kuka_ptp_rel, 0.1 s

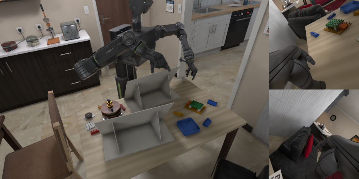R joints 93 96 -58 128 80 -70 36, 432 -369 451, 34 0 -94, 94 0 34, 55, tips 12 -7 104, 12 85 105, 5 36 62, -9 34 55, -18 33 50. L joints 78 78 -115 123 46 -24 50, 402 238 81, -8 -22 -97, -93 37 0, 30, tips 13 -10 105, 12 -69 106, 5 -37 63, -8 -34 56, -18 -33 50. Torso joints 728. Base. Camera 742 -967 817, -51 64 -57, 81 57 -8

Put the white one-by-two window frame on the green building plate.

R: GRIP(55.1)
L: PTP_REL {A1 0.09, A2 3.62, A3 -0.88, A4 0.19, A5 11.08, A6 1.29, A7 -13.18}
L: GRIP(30.4)
